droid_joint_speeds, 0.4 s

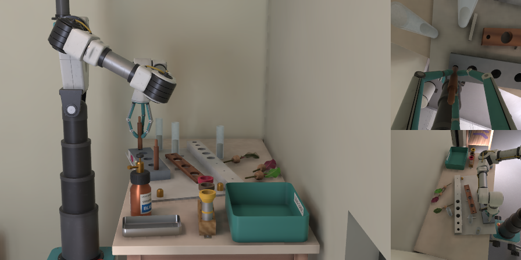R joints 63 17 -88 117 -115 94 14, 265 68 110, -3 3 -100, -10 -99 -2, 13, tips 0 -14 199, 7 5 199, -14 7 199. Torso joints 479. Base. Camera 442 -2296 705, 2 97 -24, 100 -2 0

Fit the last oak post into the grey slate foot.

[-0.03, 0.01, -0.04, -0.03, -0.05, -0.04, -0.03, 1.00, 0.000, 0.000, 0.000, 0.000, 0.000, 0.000, 0.000, 0.000, 0.000, 0.000, 0.000, 0.000, 0.000]
